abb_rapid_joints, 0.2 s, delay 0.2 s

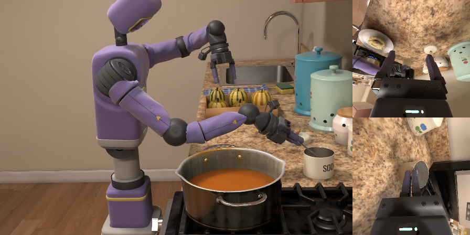R joints 46 11 -21 67 16 -48 123, 578 -127 91, 83 13 -54, 55 -33 76, 2. L joints 92 56 -67 109 96 -96 4, 362 158 228, 16 -20 -97, 77 63 0, 68. Torso joints 446. Camera 378 -1395 591, -12 94 -31, 99 11 -7
T_ROB_R: MoveAbsJ [45.6,11.0,-21.3,67.3,15.6,-48.2,122.8], vmax, fine, tool0;
T_ROB_R: g_MoveTo 2.1;
T_ROB_L: MoveAbsJ [91.5,55.6,-67.0,109.3,95.9,-95.9,3.9], vmax, fine, tool0;
T_ROB_L: g_MoveTo 67.9;
Set_torso [445.5];

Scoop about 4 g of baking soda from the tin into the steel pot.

T_ROB_R: MoveAbsJ [35.3,8.8,-21.5,76.0,-5.3,-37.3,127.8], vmax, fine, tool0;
T_ROB_R: g_MoveTo 0.1;
T_ROB_L: MoveAbsJ [91.4,55.6,-67.0,109.3,95.7,-95.8,3.9], vmax, fine, tool0;
